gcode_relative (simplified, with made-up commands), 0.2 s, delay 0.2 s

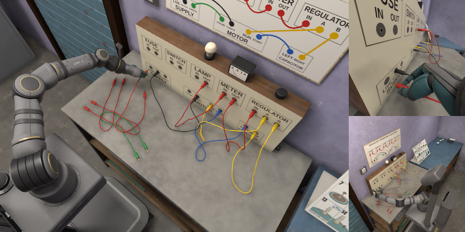R 634 128 874, 63 0 -77, 1 -100 0, 2, tips 14 29 104, 13 50 106, 5 38 53. Base. Camera 144 -451 1739, 39 32 -86, 62 -78 0

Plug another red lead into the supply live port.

G91 G1 X2.1 Y0.4 Z-0.1 A0.0 B0.0 C0.0 S0.0
